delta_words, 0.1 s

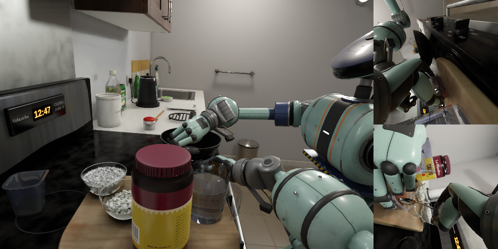R -29 260 574, -76 64 -9, -20 -36 -91, 0, tips 18 37 106, 19 53 108, 6 45 65, -10 42 58. L 42 331 544, -91 41 5, -6 0 -100, 34, tips 15 -14 124, 15 -80 125, 6 -45 62, -10 -43 56. Camera 371, 2 30 96, 100 -6 0

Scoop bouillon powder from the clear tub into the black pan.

R right 2 down 11 near 1 cw 2 tipright 1t501503498i501496498m500500500r500500500 L right 0 close 15t500491499i501509499m500500500r500501501
